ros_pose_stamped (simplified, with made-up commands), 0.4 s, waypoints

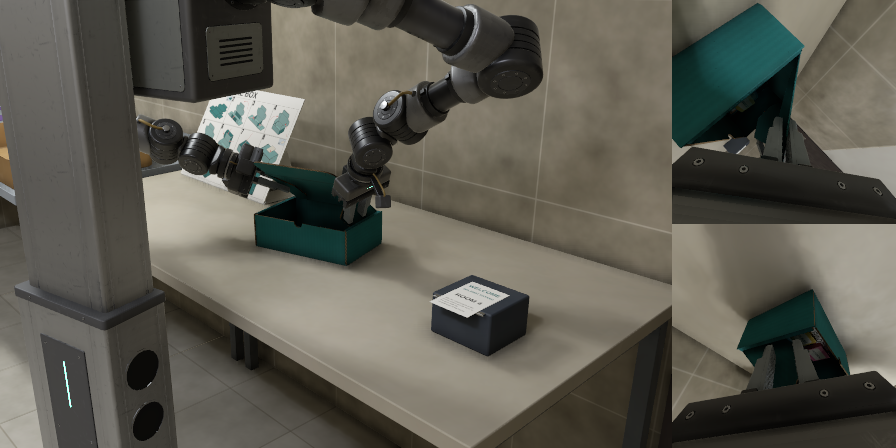R 451 -126 888, 38 39 -84, -90 35 -25, 26. L 481 79 910, 46 -82 -33, 57 -1 82, 7. Base. Camera -715 -850 1353, 79 52 -34, 55 -83 0
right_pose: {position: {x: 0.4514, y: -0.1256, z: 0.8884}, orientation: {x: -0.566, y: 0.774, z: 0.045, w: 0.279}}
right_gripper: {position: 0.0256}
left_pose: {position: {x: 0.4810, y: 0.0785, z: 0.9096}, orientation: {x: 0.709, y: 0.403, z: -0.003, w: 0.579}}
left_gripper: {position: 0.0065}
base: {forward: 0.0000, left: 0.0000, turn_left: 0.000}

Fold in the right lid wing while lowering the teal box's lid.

right_pose: {position: {x: 0.4502, y: -0.1430, z: 0.9262}, orientation: {x: -0.572, y: 0.771, z: 0.053, w: 0.275}}
right_gripper: {position: 0.0505}
left_pose: {position: {x: 0.4804, y: 0.0777, z: 0.9078}, orientation: {x: 0.709, y: 0.403, z: -0.004, w: 0.579}}
left_gripper: {position: 0.0003}
base: {forward: 0.0000, left: 0.0000, turn_left: -0.001}
